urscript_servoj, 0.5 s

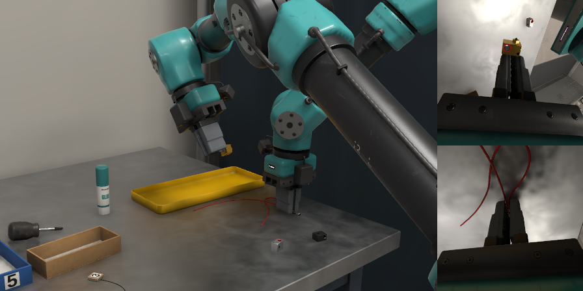R joints -20 48 100 -28 41 43, 641 -60 19, 2 2 -100, 1 -100 -2, 5. L joints -16 56 57 -1 100 116, 680 95 153, -52 -14 -84, -85 -3 53, 5. Camera -155 692 437, 78 -57 -27, -59 -81 2
servoj([-0.3478, 0.8436, 1.7456, -0.4972, 0.7166, 0.7421]) # right
rq_move(242) # right
servoj([-0.2729, 0.9732, 0.9989, -0.0103, 1.7407, 2.0163]) # left
rq_move(243) # left

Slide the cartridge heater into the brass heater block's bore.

servoj([-0.3322, 0.7390, 1.8450, -0.4227, 0.4564, 0.4706]) # right
rq_move(254) # right
servoj([-0.2656, 0.9591, 1.0267, 0.0025, 1.7331, 2.0164]) # left
rq_move(254) # left
